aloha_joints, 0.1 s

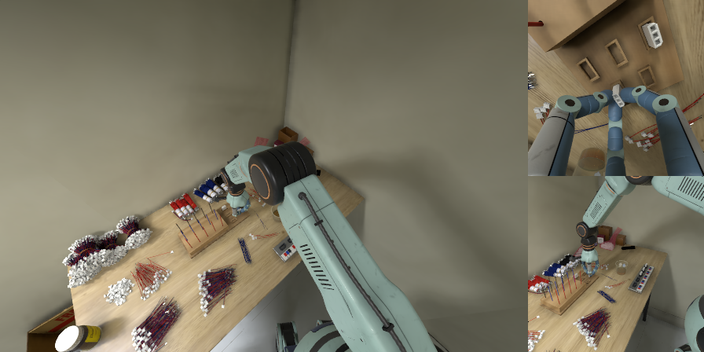R joints -29 58 76 -6 40 54, 506 294 34, 0 0 -100, 93 -37 0, 7, tips 0 -10 145, 13 7 146, -8 4 145. Torso joints 288. Base. Camera 50 206 796, 65 -3 -76, -5 -100 0
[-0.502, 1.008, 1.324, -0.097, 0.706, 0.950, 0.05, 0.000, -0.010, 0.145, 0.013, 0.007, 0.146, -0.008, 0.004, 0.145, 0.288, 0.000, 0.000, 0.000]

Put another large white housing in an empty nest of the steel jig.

[-0.503, 1.007, 1.325, -0.097, 0.706, 0.950, 0.00, 0.000, -0.007, 0.144, 0.006, 0.003, 0.143, -0.004, 0.003, 0.144, 0.288, 0.000, 0.000, 0.000]
